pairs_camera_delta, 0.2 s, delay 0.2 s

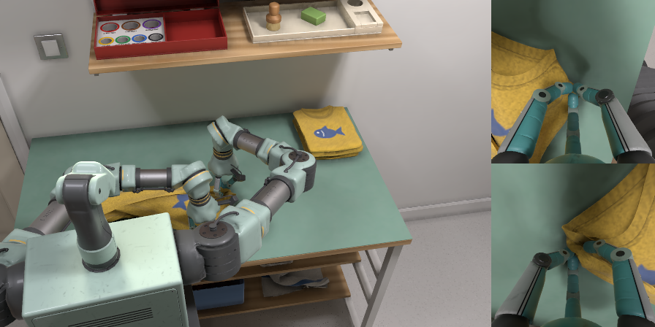R -71 77 1628, -2 71 70, -99 10 -13, 13, tips 0 -6 147, 23 13 146, -9 5 147. L -108 201 1496, 11 69 71, 63 50 -59, 3, tips 0 7 148, 7 -4 147, -11 -7 147. Base. Camera 1993, 1 -71 -70

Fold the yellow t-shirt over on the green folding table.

R: position x=+1 y=+2 z=+1 rotation rx=+0.1 ry=+0.1 rz=-0.1 grip=-13 thumb thumb_x=+0 thumb_y=+6 thumb_z=-1 index index_x=+1 index_y=+0 index_z=+1 middle middle_x=+9 middle_y=-5 middle_z=+0 | L: position x=+1 y=+1 z=+1 rotation rx=+0.0 ry=+0.1 rz=-0.1 grip=+2 thumb thumb_x=+0 thumb_y=-21 thumb_z=-10 index index_x=-23 index_y=+13 index_z=-15 middle middle_x=+22 middle_y=+12 middle_z=-12
